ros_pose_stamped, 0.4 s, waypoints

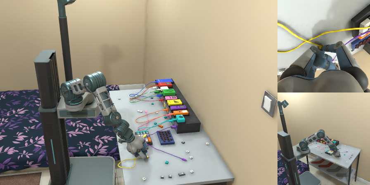R 446 -406 20, 51 12 -85, 83 19 53, 0, tips 0 21 128, 9 0 154, 0 -19 95, -9 0 154. Base. Camera 322 -1707 1115, 6 89 -46, 100 -6 2
pose: {position: {x: 0.4464, y: -0.4062, z: 0.0203}, orientation: {x: 0.598, y: 0.753, z: 0.215, w: 0.171}}
gripper: {position: 0.0000}
thumb: {thumb_x: 0.0000, thumb_y: 0.0215, thumb_z: 0.1280}
index: {index_x: 0.0087, index_y: 0.0000, index_z: 0.1536}
middle: {middle_x: 0.0000, middle_y: -0.0187, middle_z: 0.0953}
ring: {ring_x: -0.0091, ring_y: 0.0000, ring_z: 0.1537}
base: {forward: 0.0000, left: 0.0000, turn_left: 0.000}

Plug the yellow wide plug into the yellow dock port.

pose: {position: {x: 0.4463, y: -0.4062, z: 0.0201}, orientation: {x: 0.598, y: 0.753, z: 0.215, w: 0.171}}
thumb: {thumb_x: 0.0000, thumb_y: 0.0274, thumb_z: 0.1216}
index: {index_x: -0.0082, index_y: 0.0000, index_z: 0.1415}
middle: {middle_x: 0.0000, middle_y: -0.0233, middle_z: 0.0980}
ring: {ring_x: 0.0081, ring_y: 0.0000, ring_z: 0.1416}
base: {forward: 0.0002, left: 0.0000, turn_left: 0.001}
